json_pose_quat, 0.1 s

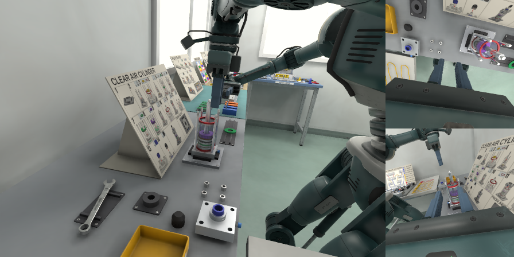R 424 -256 967, 12 99 -1, 99 -12 0, 34. L 418 60 1006, 1 1 -100, -5 -100 -1, 26. Base. Camera 376 608 1143, 16 -92 -37, -98 -20 7
{"right": {"position": [0.424, -0.256, 0.967], "rotation": [0.468, -0.531, -0.471, -0.527], "gripper": 0.034}, "left": {"position": [0.418, 0.060, 1.006], "rotation": [0.004, -1.000, 0.025, -0.005], "gripper": 0.026}, "base": [0.000, 0.000, 0.000]}

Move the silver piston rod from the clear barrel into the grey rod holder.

{"left": {"position": [0.431, 0.006, 1.014], "rotation": [0.002, -1.000, 0.025, -0.007]}}
